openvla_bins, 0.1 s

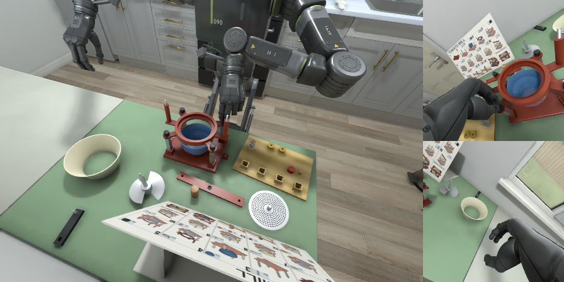R -397 -263 640, -3 65 76, -33 71 -62, 34, tips 15 22 124, 24 71 125, 7 71 125, -10 40 66, -22 39 60. L 42 -83 631, -4 69 72, 7 -72 69, 0, tips 15 -43 125, 24 -51 125, 6 -51 124, -10 -41 61, -21 -40 55. Base. Camera 562, 3 -65 -76

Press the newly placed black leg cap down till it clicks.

128 128 128 128 128 128 90 128 128 128 128 128 128 128 128 128 128 128 128 128 128 128 128 129 129 127 128 128 0 128 128 128 128 128 128 128 128 128 128 128 128 128 128 128 128 128 128
